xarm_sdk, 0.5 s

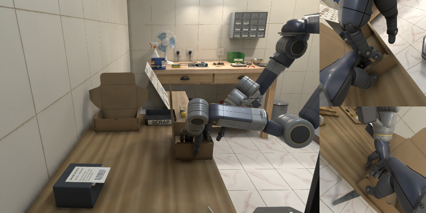R 490 80 886, 14 4 -99, 95 28 14, 30, tips 15 24 124, 21 69 125, 4 70 125, -12 71 121, -27 73 109. L 563 97 836, 0 0 -100, 2 100 0, 3, tips 16 -40 122, 21 -59 124, 4 -59 124, -12 -59 120, -28 -59 108. Base. Camera 699 874 1289, 0 -95 -32, -100 1 -1
right.set_servo_cartesian([490.0, 79.7, 886.2, 171.8, 0.0, 106.3])
right.set_gripper_position(267)
right.move_thumb(14.7, 24.2, 124.4)
right.move_index(21.0, 69.1, 124.9)
right.move_middle(3.9, 69.5, 125.5)
right.move_ring(-12.4, 70.6, 121.5)
right.move_little(-27.4, 72.6, 108.7)
left.set_servo_cartesian([562.9, 97.3, 835.7, -179.9, 0.1, 179.0])
left.set_gripper_position(30)
left.move_thumb(15.8, -40.2, 121.7)
left.move_index(21.3, -58.6, 123.9)
left.move_middle(3.9, -58.6, 123.9)
left.move_ring(-11.9, -58.9, 120.3)
left.move_little(-28.0, -59.4, 108.2)
base.move(0.0, 0.0, 0.0)

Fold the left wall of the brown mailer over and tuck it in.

right.set_servo_cartesian([488.0, 76.6, 859.4, 172.2, 0.0, 106.3])
right.set_gripper_position(280)
right.move_thumb(14.7, 24.0, 124.4)
right.move_index(20.9, 70.7, 125.5)
right.move_middle(4.0, 70.5, 125.5)
right.move_ring(-12.3, 70.9, 121.4)
right.move_little(-27.4, 72.8, 108.8)
left.set_servo_cartesian([563.2, 97.1, 832.3, -180.0, 0.0, 179.2])
left.set_gripper_position(104)
left.move_thumb(15.6, -35.2, 122.3)
left.move_index(21.3, -63.3, 124.2)
left.move_middle(3.9, -63.3, 124.2)
left.move_ring(-11.9, -63.8, 120.6)
left.move_little(-28.4, -64.5, 108.2)
base.move(0.1, 0.0, 0.0)
